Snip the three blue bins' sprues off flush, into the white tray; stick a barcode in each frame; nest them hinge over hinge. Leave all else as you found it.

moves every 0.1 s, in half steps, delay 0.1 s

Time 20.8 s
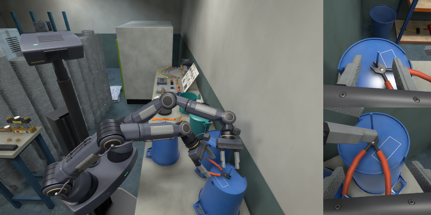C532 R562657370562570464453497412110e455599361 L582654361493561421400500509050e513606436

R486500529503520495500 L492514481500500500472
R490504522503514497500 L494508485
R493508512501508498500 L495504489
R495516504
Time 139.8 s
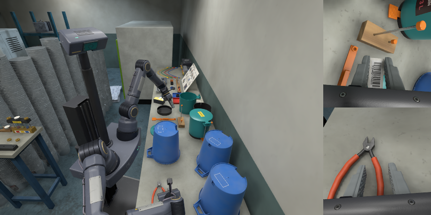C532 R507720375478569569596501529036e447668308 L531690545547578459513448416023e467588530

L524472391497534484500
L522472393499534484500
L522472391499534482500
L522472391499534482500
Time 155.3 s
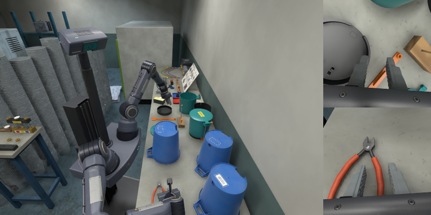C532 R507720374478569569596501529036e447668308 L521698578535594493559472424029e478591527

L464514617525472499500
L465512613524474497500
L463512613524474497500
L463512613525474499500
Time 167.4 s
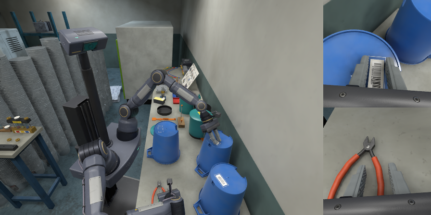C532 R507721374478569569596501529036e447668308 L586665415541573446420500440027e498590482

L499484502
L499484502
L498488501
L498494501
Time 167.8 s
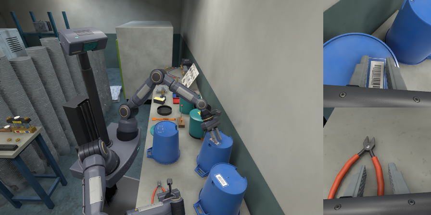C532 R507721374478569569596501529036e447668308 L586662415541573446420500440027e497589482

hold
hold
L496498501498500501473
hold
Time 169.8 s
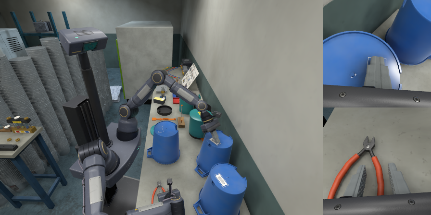C532 R507721374478569569596501529036e447668308 L586664415540573445420499440000e498590482

L485488519
L489500518
L491510511
L495512506
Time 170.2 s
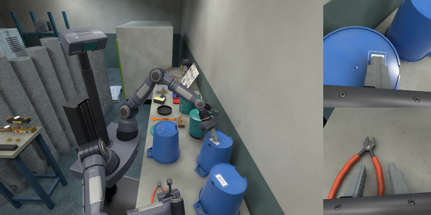C532 R507720374478569569596501529036e447668308 L584664418540573445420500440000e497588484

L497510503
L498506501
hold
L497496503
L493488506
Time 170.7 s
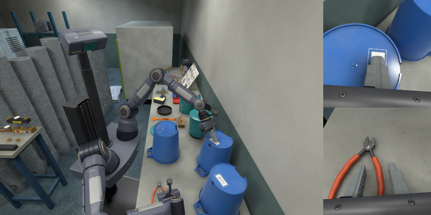C532 R507721374478569569596501529036e447668308 L584665418541573445420500440000e497589484

L489484514
L483488522
L485500519
L491510513
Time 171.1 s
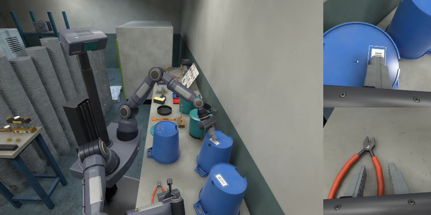C532 R507720374478569569596501529036e447668308 L581663421541573445420500440000e494587487

L495514506
L497512503
L498506501
hold
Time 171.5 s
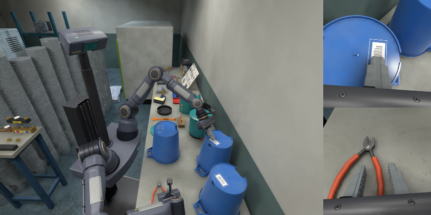C532 R507720374478569569596501529036e447668308 L581665422541573445420500440000e495587488

L498498501
L497486503
L498470513501498502500
L498462530501494502500e483490513
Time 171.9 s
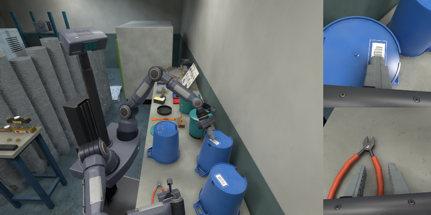C532 R507721374478569569596501529036e447668308 L581662423540574446420499440000e493586488

L498470557500488506500
L499486586501482510529
L498496605502476512500
L496502614502474514500
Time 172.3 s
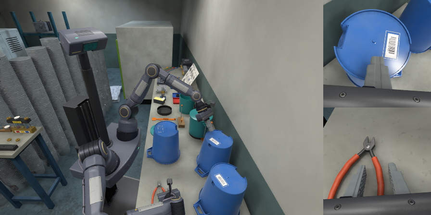C532 R507720374478569569596501529036e447668308 L581659439542577451429495430000e488583493

L495506616502474514500
L498506618502474514500
L498506620502474514500
L496506620504474513500
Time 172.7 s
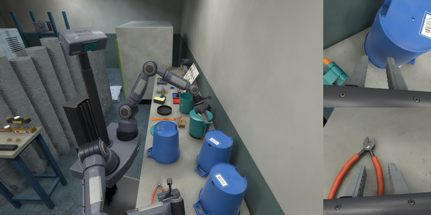C532 R507720374478569569596501529036e447668308 L580660465542582461445489417029e483581499

L494506614504474513500
L495504616502472514500
L490506614502474512500
L483508611501476510500
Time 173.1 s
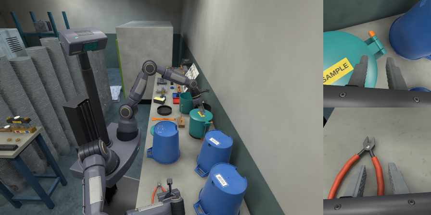C532 R507720374478569569596501529036e447668308 L579661489541586470463486408029e482581502

L471510613498476509500
L463512607497478505500
L458512604497480503500
L456512605497480503500
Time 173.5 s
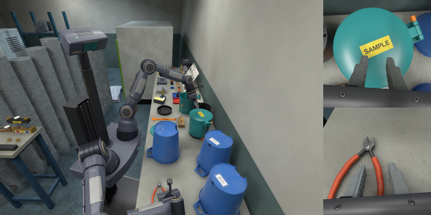C532 R507720374478569569596501529036e447668308 L572664513541588475480482404029e478581507

L454512605497480503500
L455514601497480503500
L456512603497478503500
L454512605496478501500
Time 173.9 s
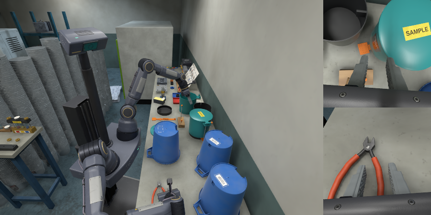C532 R507720374478569569596501529036e447668308 L563667533543588479494480402029e476581511

L456514603496480501500
L454518605497478503500
L453522602501474502500
L451528600504472501500
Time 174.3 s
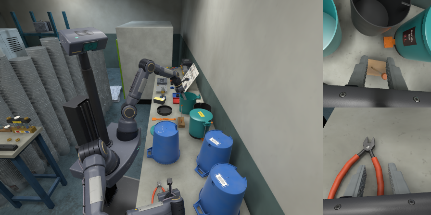C532 R507720374478569569596501529036e447668308 L552671559545588486514477404029e476584517

L449534596508468500500
L450540598511464501500e502512522
L449542596513464500500
L448542597512464498500
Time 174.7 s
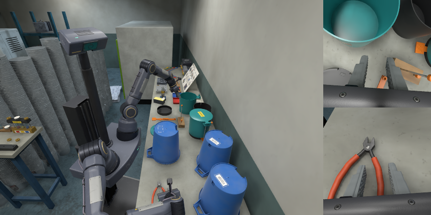C532 R507720374478569569596501529036e447668308 L541680580546589504538484409029e477587522

L447542595510464499500
L446542598511464501500
L446542598513464500500
L446540598512464498500
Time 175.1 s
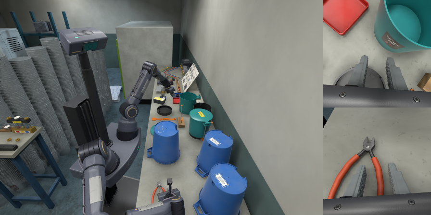C532 R507720375478569569596501529036e447668308 L531688598543588520558490419029e480591526

L446540598512464498500
L445540596511464501500
L445542596511464501500
L444540594512466498500
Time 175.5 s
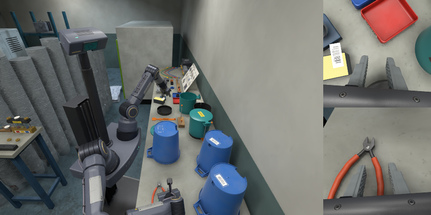C532 R507720375478569569596501529036e447668308 L518699622534585540580496440029e485603536

L449536586512468498500
L457528571510472499500
L474518545506482500500
L484508524504490499500
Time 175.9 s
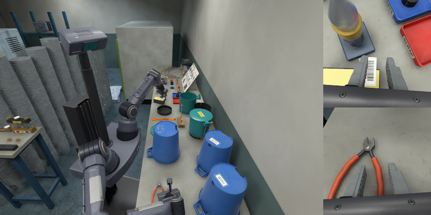C532 R507720375478569569596501529036e447668308 L510706637525582551590499456029e487614543

L492502507502496499500
hold
hold
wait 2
L499496496
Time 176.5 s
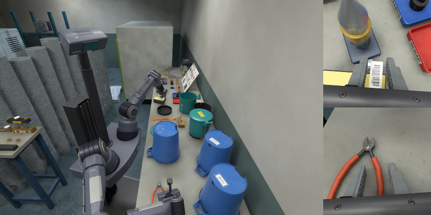C532 R507720375478569569596501529036e447668308 L509706638525582552591500458029e487614543

hold
L499496498
hold
hold
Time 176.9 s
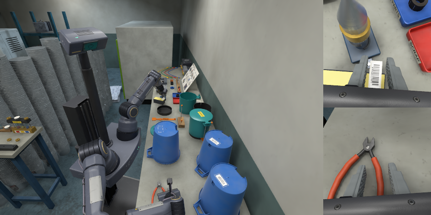C532 R507720375478569569596501529036e447668308 L509706638525582552591500458029e487614543

R489496491498504499500 L498502499
R475490480495506497500 L498508499
R455484461491510497500 L496514499
R438478447488512495500 L496520499
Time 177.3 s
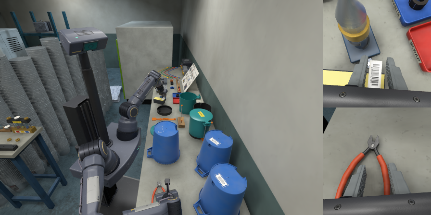C532 R502719370482572567597501525036e439665305 L509708638525582552591500458029e487615544

R427474445486514494500 L496522499
R429472450484514494500 L498520499
R442478465486512496500 L498516501
R461486480493508496500 L498512501
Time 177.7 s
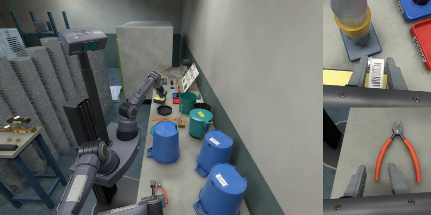C532 R489714361491579560599499516036e423656302 L509712638525582552591500458029e487617545

R481492491
R493496496498500501500 L499500498
hold
hold
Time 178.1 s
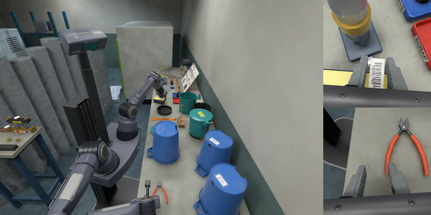C532 R486713359494581558599498514036e416652301 L509713638525582552591500458029e487618546

hold
L498498499500500500490
hold
hold
L498500501
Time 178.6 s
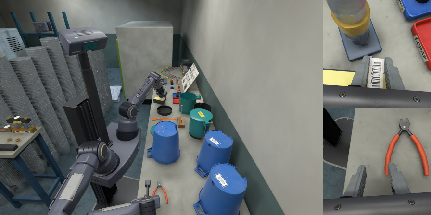C532 R486713359493581558599498514036e416652301 L509713638524582552591500458023e487618545

hold
L498498501500500500494
hold
hold
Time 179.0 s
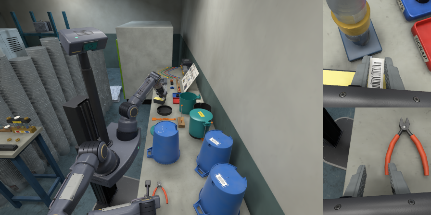C532 R486713359493581558599498514036e416652301 L509713638524582552591500458023e487618545

L498494499504500499500
L498490499506500498500
L497480497505500496500
L494468495
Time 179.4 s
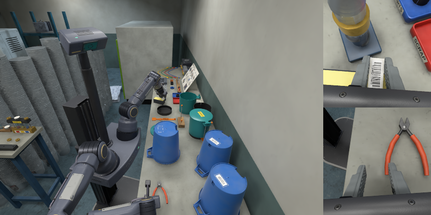C532 R486713359493581558599498514036e416652301 L509711638525580554591500458023e486616545

L493454490498500501500
L491444478495500504500
L491442471495500506500
L490454474
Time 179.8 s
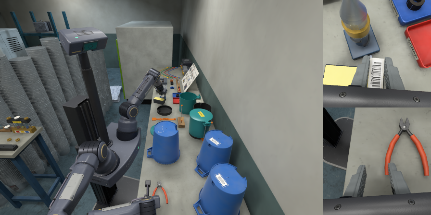C532 R486713359493581558599498514036e416652301 L508701634524581553591501458023e486608539

L493470483
L496486493
hold
hold
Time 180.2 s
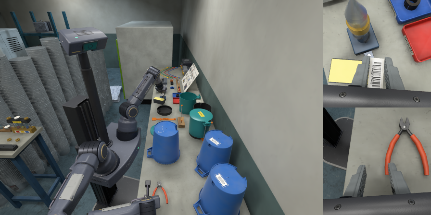C532 R486713359493581558599498514036e416652301 L507697632523582553591501458023e486605536

hold
L498498499
B500500501
B500497508
B500493521
B500488535
B500483548
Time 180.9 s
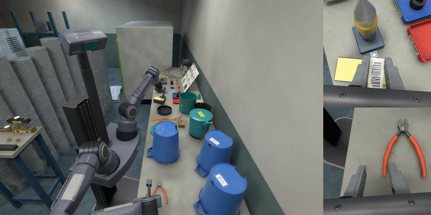C532 R488713360492581558599498516036e420652300 L501697633522582553592501460023e483604537

B501479558
B501476567
B501474572
B501474573
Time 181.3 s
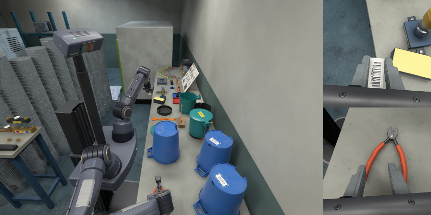C532 R500713366480581555594498535036e448652293 L459697636511582556598501479023e457604538

B501475570
B501478565
B501481556
B501484545
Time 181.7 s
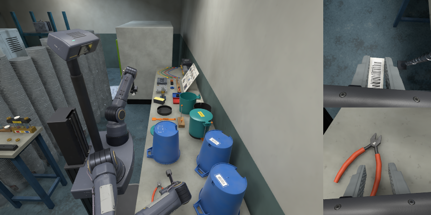C532 R511713374470581550584498554036e474652293 L416697630500582558600501499023e435604535

B500489531
B500494516
hold
hold
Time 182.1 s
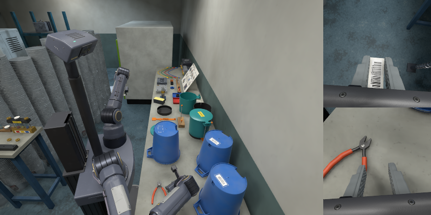C532 R515713378466581548580498560036e482652293 L401697626495582557600501507023e428604533

hold
hold
L499498496
L510496491502500499500
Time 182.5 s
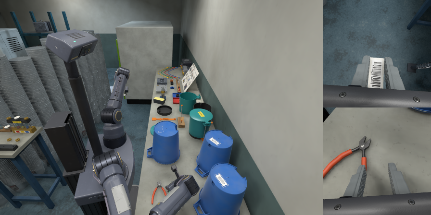C532 R515713378466581548580498560036e482652293 L401697626495582557600501507023e429604533

L524492482504500499500
L545486468506500498500
L568482455508500498500
L582478444510500497500
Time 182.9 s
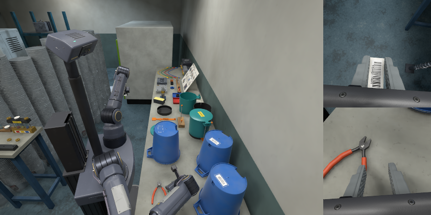C532 R515713378466581548580498560036e481652293 L407695623496580560600500507023e430600529

L591476440511502497500
L589476440511502497500
L590476438509500495500
L591478440509500495500
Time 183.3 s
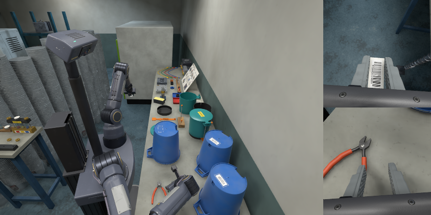C532 R515713378466581548580498560036e481652293 L428690609498574567600497506023e432587516

L592478439511500497500
L591476440511500497500
L591476440511500497500
L592476439511502497500
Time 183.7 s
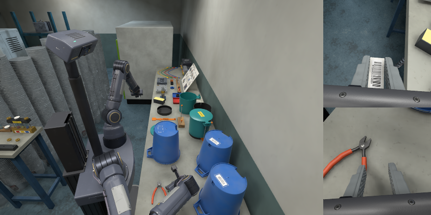C532 R515713378466581548580498560036e481652293 L448685596500569573600494506023e434582507

L591478440511502497500
L591476440511500497500
L589476442510500497500
L587476436510502497500
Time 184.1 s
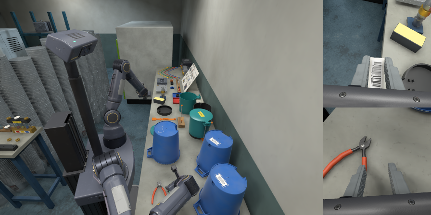C532 R515713378466581548580498560036e481652293 L468680583501562578600491505023e437580502

L582476432510500497500e529496472
L563474425
L549470412500500500500
L530470405497500503500
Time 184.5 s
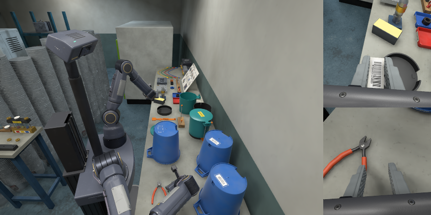C532 R515713378466581548580498560036e481652293 L484675569502558581599490504023e441579497

L522470398495498504500
L519470396493498504500
L519468396493498504500
L519468394493498504500
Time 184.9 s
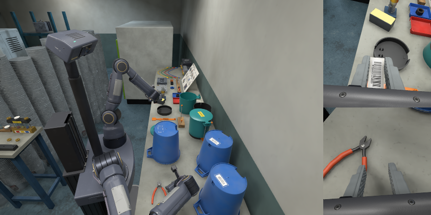C532 R515713377466581548580498560036e481652293 L491668545500561579600493505023e436575491

L519468394493498504500
L519470396493496504500
L520470394493496504500
L520468394493498504500
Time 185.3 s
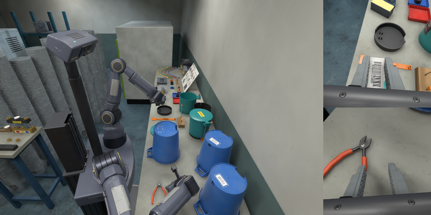C532 R515713377466581548580498560036e481652293 L495661521497565576600496507023e437574486

L519468396493498504500
L519468396493498504500
L520468394493498504500
L520470394493498504500
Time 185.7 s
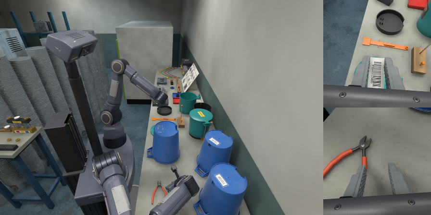C532 R515713377466581548580498560036e481652293 L500654498494569572600500508023e441574480

L519476396495498504500
L519488394494498502500
L517498397
L517510395498500499500
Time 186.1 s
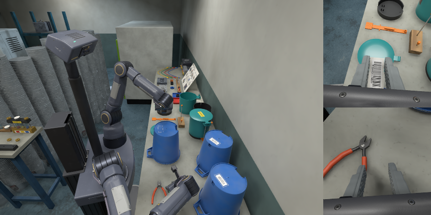C532 R515713377466581548580498560036e481652293 L505650474491571569599503510023e450576469

L516520393497500497500
L517524395
L517524395499500496500
L514522408
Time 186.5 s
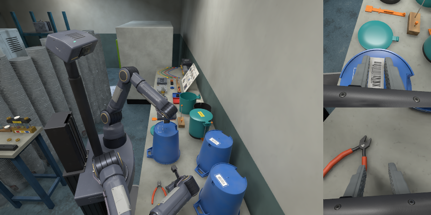C532 R515713377466581548580498560036e481652293 L509654451492572569600502510023e459581455

L511518424
L505510455498500499500
L502504479
hold
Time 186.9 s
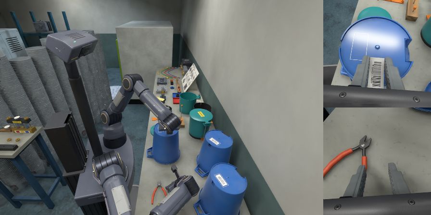C532 R515713377466581548580498560036e481652293 L512657437493573568600500510023e463585447

L498500501
hold
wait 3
L495500506
hold
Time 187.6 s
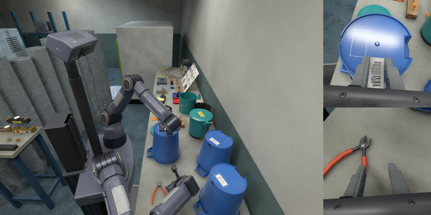C532 R515713377466581548580498560036e481652293 L512658436493573568600500510023e463585447

hold
hold
L492500509
L487502519
L478504532
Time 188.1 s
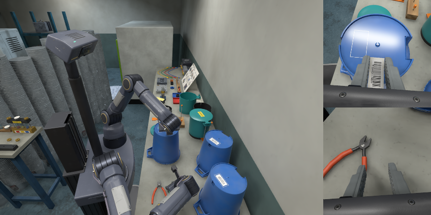C532 R515713377466581548580498560036e481652293 L511658437493573568600500510023e462584448

L472506540
L466508548
L463510551
L468512545
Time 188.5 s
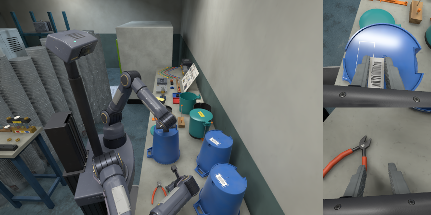C532 R515713377466581548580498560036e481652293 L505660446493573568600500510023e457580455

L473514535
L483514522
L491512511
L497508503
